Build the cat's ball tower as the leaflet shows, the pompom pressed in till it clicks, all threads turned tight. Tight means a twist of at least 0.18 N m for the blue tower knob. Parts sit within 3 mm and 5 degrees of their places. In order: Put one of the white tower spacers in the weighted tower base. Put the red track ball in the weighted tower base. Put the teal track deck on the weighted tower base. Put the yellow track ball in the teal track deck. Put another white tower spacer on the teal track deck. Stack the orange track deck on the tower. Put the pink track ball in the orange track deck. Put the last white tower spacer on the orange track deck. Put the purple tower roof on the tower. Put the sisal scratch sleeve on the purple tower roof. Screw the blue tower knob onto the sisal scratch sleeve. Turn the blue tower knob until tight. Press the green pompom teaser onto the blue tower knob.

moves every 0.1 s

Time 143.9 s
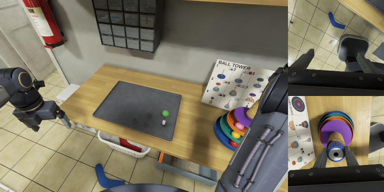C545 R630599340500600500452500412041e572542288 L410610314500600500600500510110e420533238 E500545

R499500500500552500500
R499500500500552500500
R499500500500552500500
R499500500501552500500e491505512
R499500500501553500500
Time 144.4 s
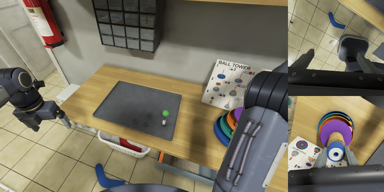C545 R630599339500600500400500493041e568544293 L410609314500600500600500510110e420533238 E500545

R499500500500553500500
R499500500500553500500
R499500500500551500500
R499500500500534500500
R499500500500513500500
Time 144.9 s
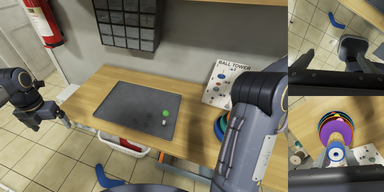C545 R630599339500600500426500567041e564547298 L410609314500600500600500510110e420533238 E500545

hold
hold
R500499499500500500500
hold
hold
hold
R500499499500500500500
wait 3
R500499499500500500510
hold
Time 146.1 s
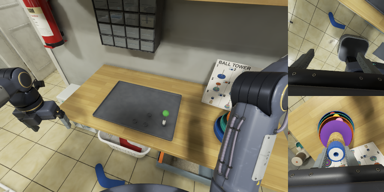C545 R630599339500600500427500569041e564547298 L410609314500600500600500510110e420533238 E500545

hold
hold
hold
hold
R500500498500497500500
